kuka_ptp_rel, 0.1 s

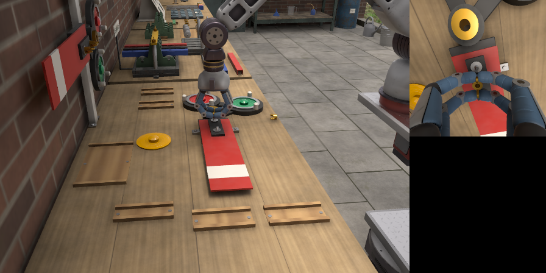R joints 0 44 89 0 47 -168, 906 6 58, -1 0 -100, -98 21 1, 0, tips 18 -8 130, 18 7 130, -18 8 130, -18 -8 130. Torso joints 404. Base. Camera 1018 1017 522, -7 -88 -47, -100 9 -1

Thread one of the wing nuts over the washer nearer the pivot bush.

; hold
